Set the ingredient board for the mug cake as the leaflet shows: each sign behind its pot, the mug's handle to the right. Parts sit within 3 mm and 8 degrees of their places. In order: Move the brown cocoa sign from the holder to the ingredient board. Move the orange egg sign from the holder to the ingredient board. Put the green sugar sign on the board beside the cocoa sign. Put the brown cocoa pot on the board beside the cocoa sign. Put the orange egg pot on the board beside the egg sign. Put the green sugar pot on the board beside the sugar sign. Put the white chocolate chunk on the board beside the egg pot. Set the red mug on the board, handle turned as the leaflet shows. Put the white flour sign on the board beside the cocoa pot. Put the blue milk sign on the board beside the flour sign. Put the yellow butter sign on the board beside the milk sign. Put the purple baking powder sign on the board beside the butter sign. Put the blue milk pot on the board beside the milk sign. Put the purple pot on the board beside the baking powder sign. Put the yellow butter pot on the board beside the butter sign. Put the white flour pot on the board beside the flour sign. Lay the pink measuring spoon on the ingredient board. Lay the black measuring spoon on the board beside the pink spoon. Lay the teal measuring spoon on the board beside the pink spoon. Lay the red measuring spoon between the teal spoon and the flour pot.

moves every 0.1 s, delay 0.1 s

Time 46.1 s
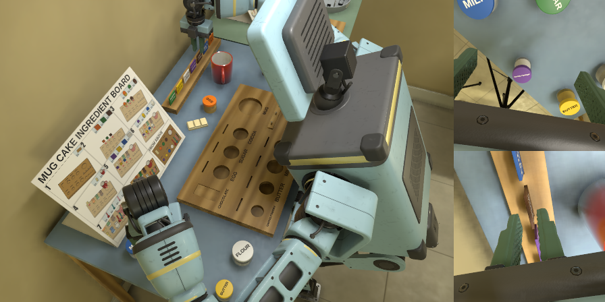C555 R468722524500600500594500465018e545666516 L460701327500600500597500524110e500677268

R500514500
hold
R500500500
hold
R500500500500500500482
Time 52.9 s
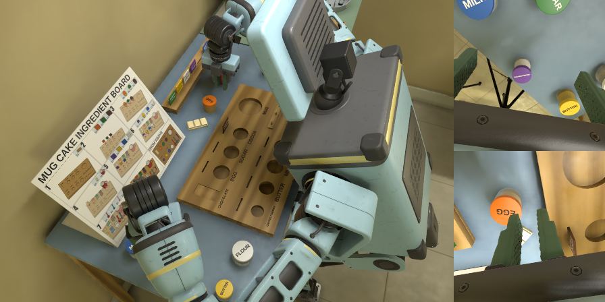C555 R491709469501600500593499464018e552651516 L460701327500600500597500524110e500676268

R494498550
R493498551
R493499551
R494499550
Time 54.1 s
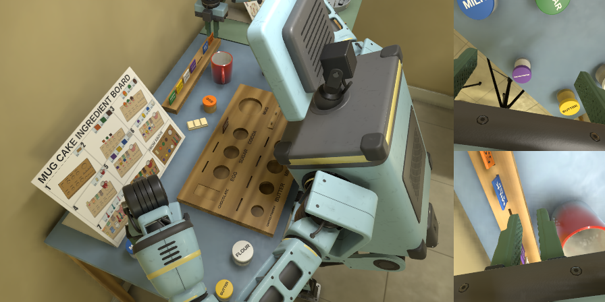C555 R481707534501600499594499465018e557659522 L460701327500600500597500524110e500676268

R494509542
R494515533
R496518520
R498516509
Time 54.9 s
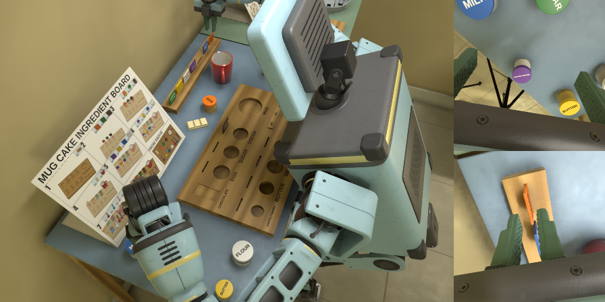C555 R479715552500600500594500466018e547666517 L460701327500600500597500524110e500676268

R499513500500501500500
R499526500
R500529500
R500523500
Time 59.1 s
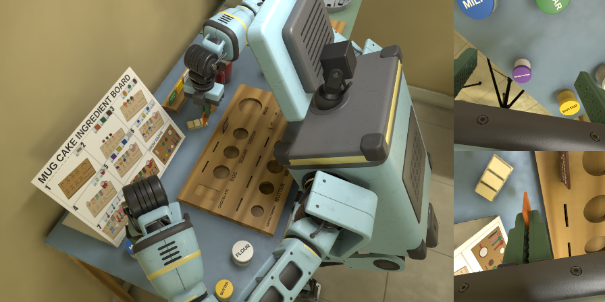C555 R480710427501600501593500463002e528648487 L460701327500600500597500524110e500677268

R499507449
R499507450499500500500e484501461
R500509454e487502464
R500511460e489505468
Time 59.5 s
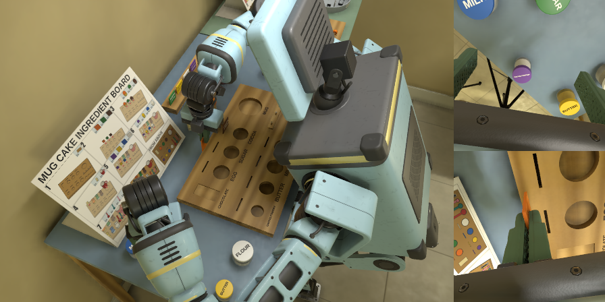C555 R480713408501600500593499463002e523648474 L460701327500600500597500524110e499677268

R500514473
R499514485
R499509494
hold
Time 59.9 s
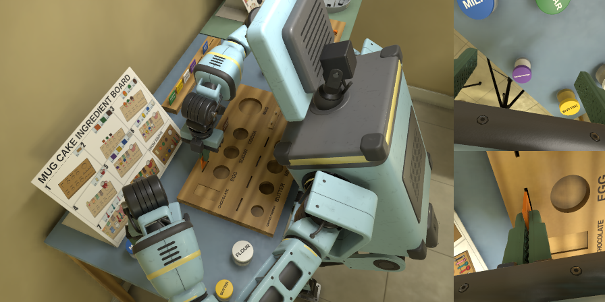C555 R480719397501600500593499463002e519651463 L460701327500600500597500524110e500677268

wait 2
R500500500
R500502500
R500504500
R500505500
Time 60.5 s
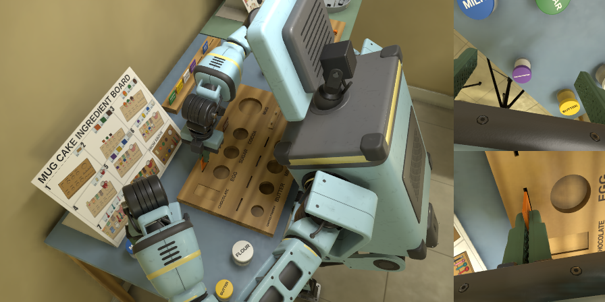C555 R480719397501600500593499463002e519652463 L460701327500600500597500524110e500677268

R500506500
R500506500
R500506500
R500506501
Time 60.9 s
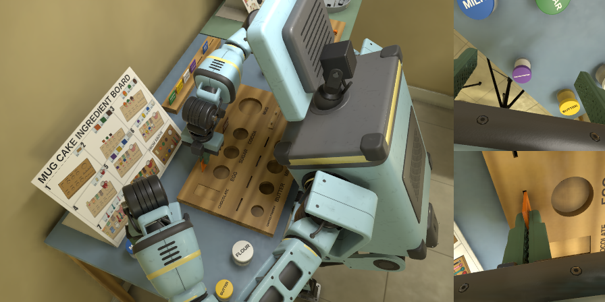C555 R480722397501600500593499463002e519653463 L460701327500600500597500524110e500677268

R500506500
R500505500
R500505500
R500505500
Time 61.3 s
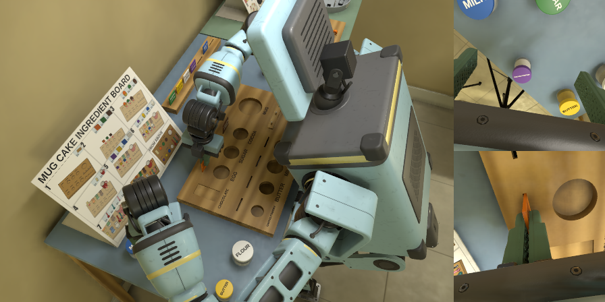C555 R480724397501600500593499463002e518654463 L460701327500600500597500524110e500677268

hold
hold
R500500500
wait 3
R500500500500500500516
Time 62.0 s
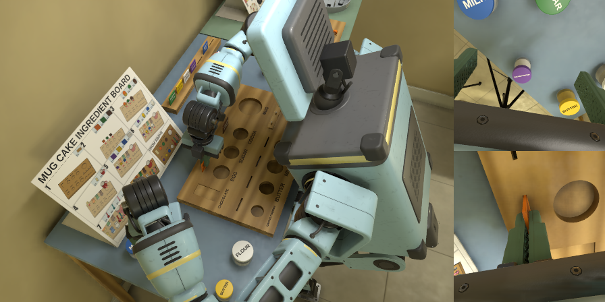C555 R480725397501600500593499463002e518655463 L460701327500600500597500524110e500677268

hold
hold
hold
R500498500
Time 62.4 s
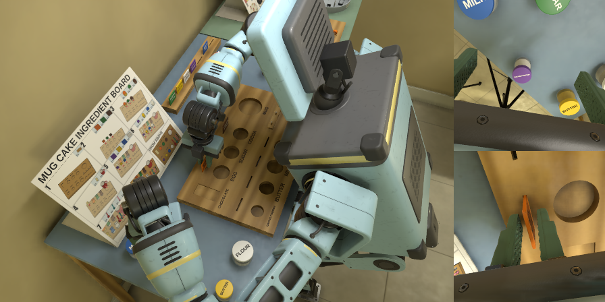C555 R480725397501600500593499463018e518655463 L460701327500600500597500524110e500677268

R500487500
R499475503
R493472517
R485475533
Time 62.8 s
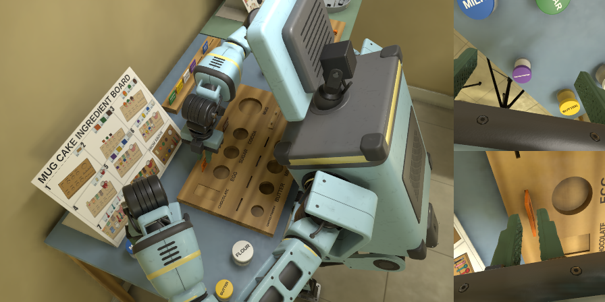C555 R480718399501600500593499464018e519652464 L460701327500600500597500524110e500677268

R481482542
R480488546
R480490547
R480491547501499500500
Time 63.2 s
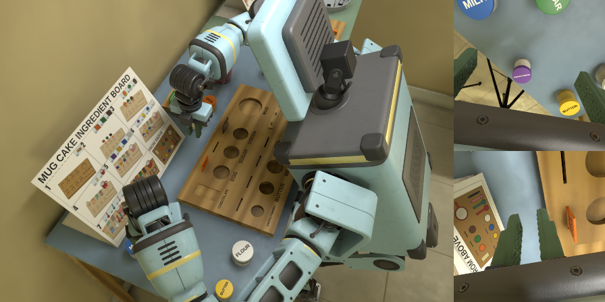C555 R470710420501600499593499463018e523651476 L460701327500600500597500524110e500677268

R479492547
R479492547e505501513
R479491547e505501511
R479491548e503502508
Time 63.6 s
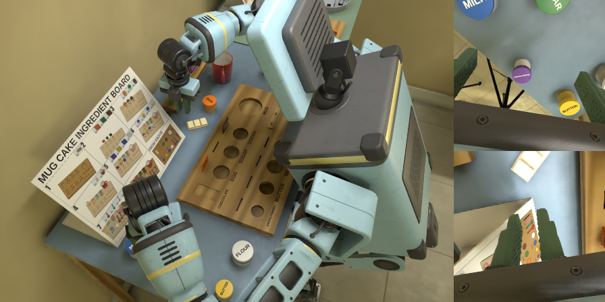C555 R460706441501600500593499464018e525652483 L460701327500600500597500524110e500677268

R479493548e501506506
R480494546500499500500e498507502
R482501542
R484508536
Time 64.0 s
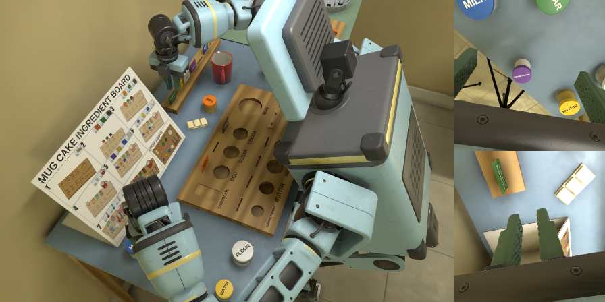C555 R452704459501600500594499465018e524654484 L460701327500600500597500524110e500676268

R489514524
R495516512
R498511504
hold
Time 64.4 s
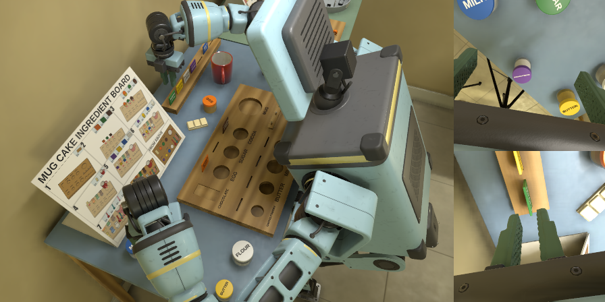C555 R448710468501600500594499465018e523659484 L460701327500600500597500524110e500677268

hold
hold
R500511500
R499522500
R499529500500501500500
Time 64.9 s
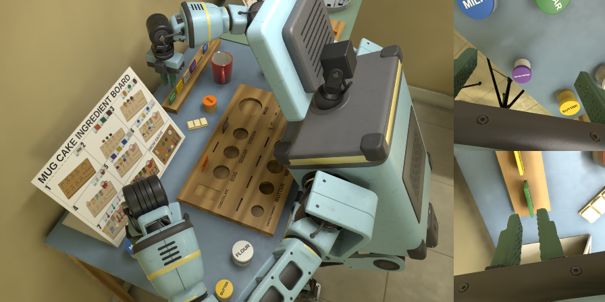C555 R447712468501600500594499465018e522660484 L460701327500600500597500524110e500676268

R500531500
R500527500
R500519500
R500510499
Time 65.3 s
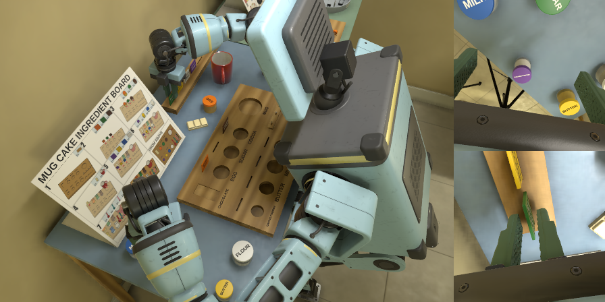C555 R447725468501600500593499464018e522667487 L460701327500600500597500524110e500677268

hold
R500500500
hold
R500500500500500500482
hold
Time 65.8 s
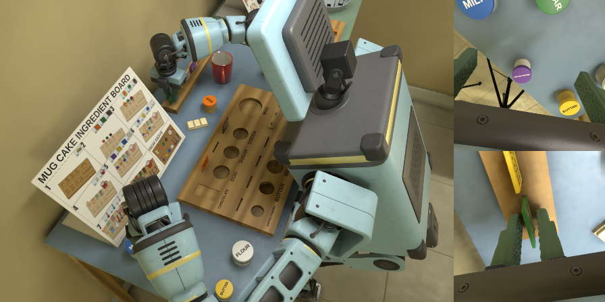C555 R447727468501600500593499464018e522667487 L460701327500600500597500524110e500676268

hold
hold
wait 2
R500498500
R501486500
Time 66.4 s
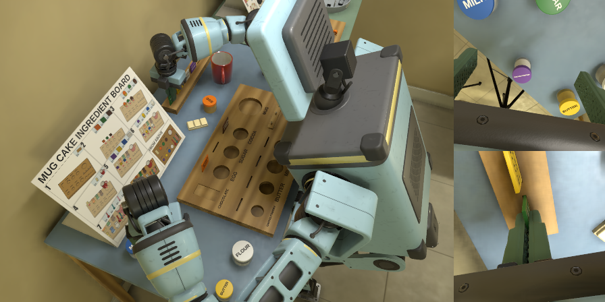C555 R447727468501600500593499464002e522667487 L460701327500600500597500524110e500677268

R503474498
R515470490
R529474481
R538484476e521478522
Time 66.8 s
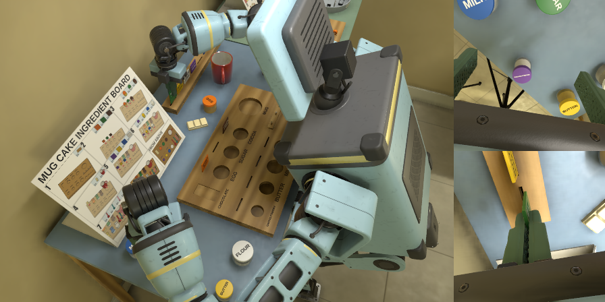C555 R450718466500600500593500464002e524662489 L460701327500600500597500524110e500677268

R542494472e520481519
R542499468
R539501464
R534501459
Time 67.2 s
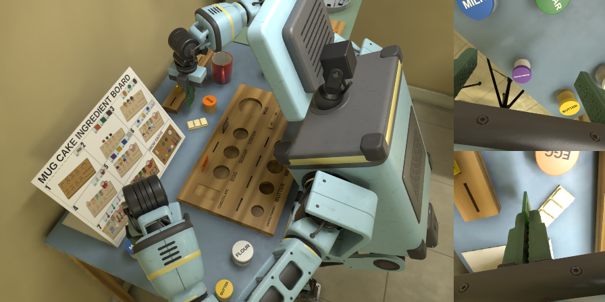C555 R468713454500600500593500464002e532654497 L460701327500600500597500524110e500677268

R529501455500501499500
R523502452
R519502451e489491477
R515504454
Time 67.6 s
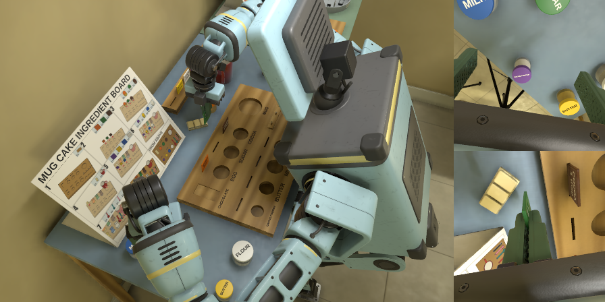C555 R482714432501600501593499464002e530649490 L460701327500600500597500524110e500676268

R512507459
R509512472499500500500
R504513484
R502508494
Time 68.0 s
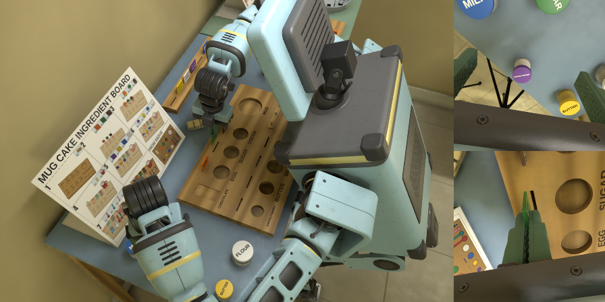C555 R488718417501600500593499463002e525650482 L460701327500600500597500524110e500676268

R500503498
hold
R500500500
hold
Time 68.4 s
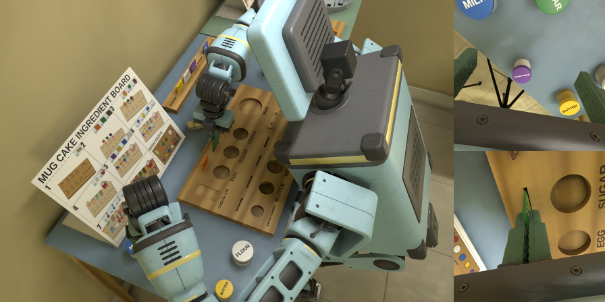C555 R488719416501600500593499463002e525650482 L460701327500600500597500524110e500676268

R500502501
R500504500
R500505500
R500506500
R500506500
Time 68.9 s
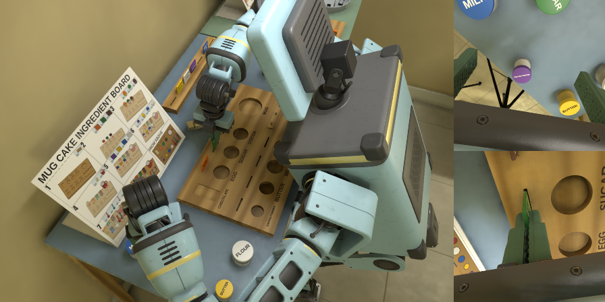C555 R488720416501600500593499463002e525651482 L460701327500600500597500524110e500676268

R500505500
R500505500
R500506500
R500506500
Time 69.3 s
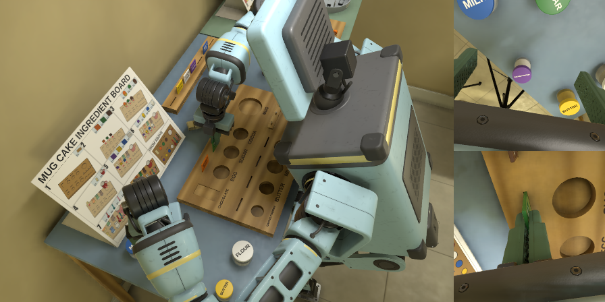C555 R488723416501600500593499463002e524652482 L460701327500600500597500524110e500676268

R500505500
R500504500
R500503500
hold
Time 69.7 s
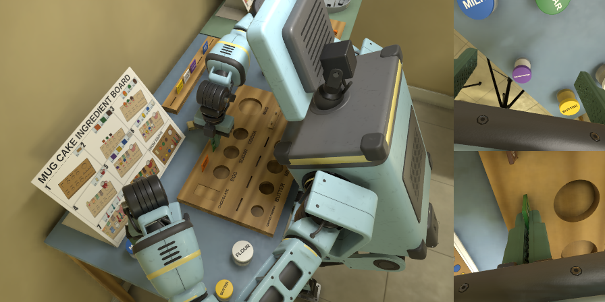C555 R488725416501600500593499463002e524653482 L460701327500600500597500524110e500676268

hold
R500501500500500500540
R500501500500500500540
R500501500500500500540
R500500500500500500540
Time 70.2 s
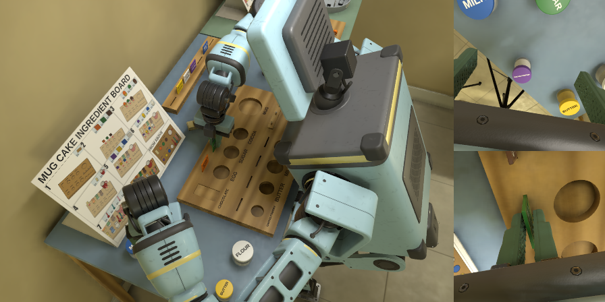C555 R488726416501600500593500463025e524653482 L460701327500600500597500524110e500676268

R500500500500500500532
hold
hold
hold
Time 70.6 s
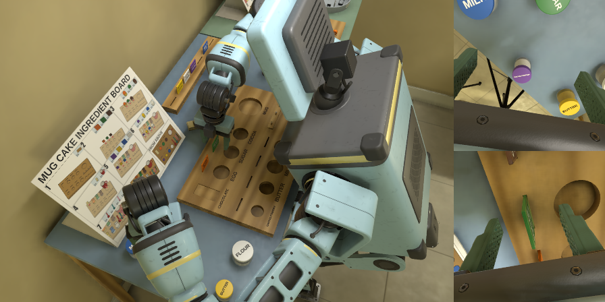C555 R488726416501600500593500463064e524653482 L460701327500600500597500524110e500676268

R500496500
R500483500
R503473506500503500500e509483503
R512476521500510500500
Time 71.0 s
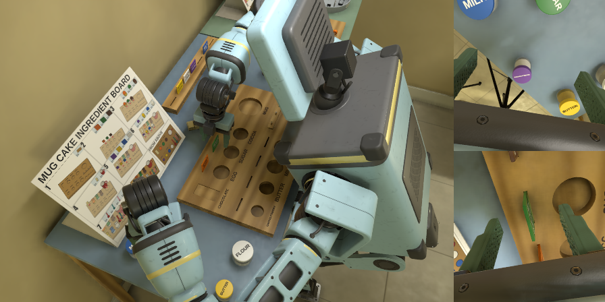C555 R488719417500600500592500462064e526649483 L460701327500600500597500524110e500676268

R520484536500516500500
R523493544500518500500
R524499546500518500500
R525502547500518500500e536497538
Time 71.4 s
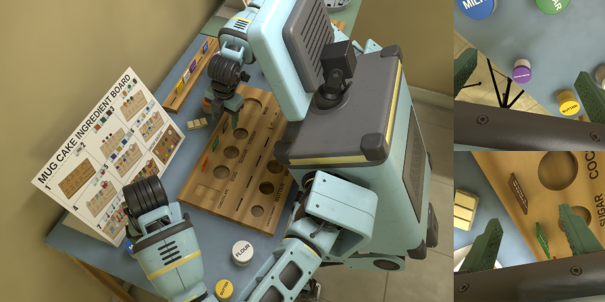C555 R497715435500600500579500439064e538646500 L460701327500600500597500524110e500677268

R525502547500518499500e536507539
R525502546500518499500e536514538
R524503547501518500500
R525502547501518500500e542518533
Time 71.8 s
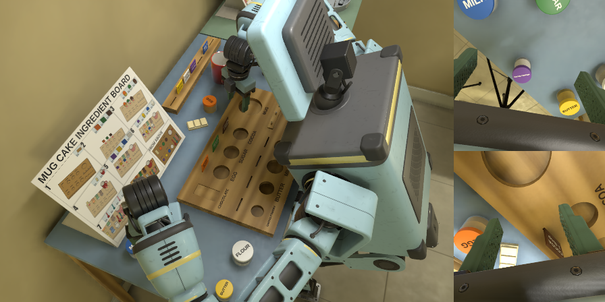C555 R508716456500600500560500420064e555649517 L460701327500600500597500524110e500676268

R525502547500519499500e544524531
R524503547500519499500e546519525
R524502546500518500500e548518520
R525501546501518500500e550524519
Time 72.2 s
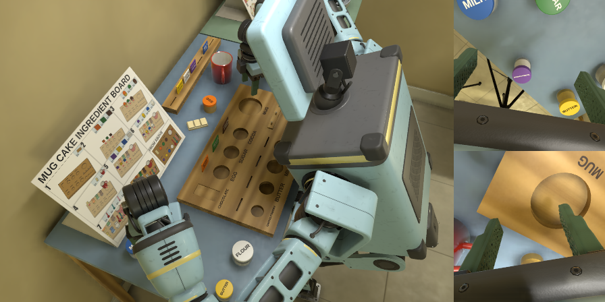C555 R519717477500600499534499406064e576659529 L460701327500600500597500524110e500677268

R525502547501518499500
R525503547500518499500
R524502546500518500500
R522502543501518500500
